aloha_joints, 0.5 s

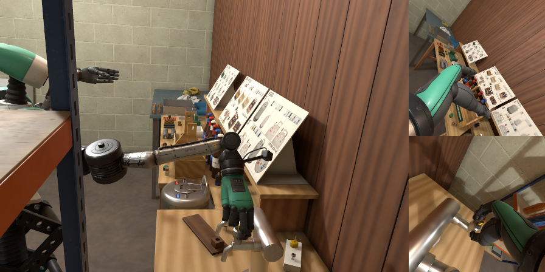R joints 100 74 -74 44 40 -98 81, 385 -784 1016, -1 0 -100, -48 -88 1, 30, tips 13 24 124, 24 69 125, 6 69 124, -9 40 61, -20 39 55. L joints 62 49 -17 144 32 -87 134, 474 147 1277, 72 -69 -8, -69 -72 2, 96, tips 15 12 123, 21 -106 124, 4 -106 125, -13 -107 122, -28 -104 102. Torso joints 224. Base. Camera -160 -1253 1494, 62 72 -31, 77 -64 6
[1.087, 0.860, -0.303, 2.508, 0.557, -1.517, 2.345, 1.00, 0.015, 0.012, 0.123, 0.021, -0.106, 0.124, 0.004, -0.106, 0.125, -0.013, -0.107, 0.122, -0.028, -0.104, 0.102, 1.740, 1.284, -1.299, 0.763, 0.702, -1.713, 1.410, 0.31, 0.013, 0.024, 0.124, 0.024, 0.069, 0.125, 0.006, 0.069, 0.124, -0.009, 0.040, 0.061, -0.020, 0.039, 0.055, 0.224, 0.000, 0.000, 0.000]

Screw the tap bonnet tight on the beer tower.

[1.085, 0.860, -0.303, 2.507, 0.556, -1.515, 2.344, 1.00, 0.015, 0.012, 0.123, 0.021, -0.106, 0.124, 0.004, -0.106, 0.125, -0.013, -0.107, 0.122, -0.028, -0.104, 0.102, 1.629, 1.594, -1.258, 1.131, 0.987, -1.355, 0.873, 0.31, 0.013, 0.025, 0.124, 0.024, 0.068, 0.125, 0.006, 0.069, 0.124, -0.009, 0.040, 0.061, -0.020, 0.039, 0.055, 0.224, 0.000, 0.000, 0.000]
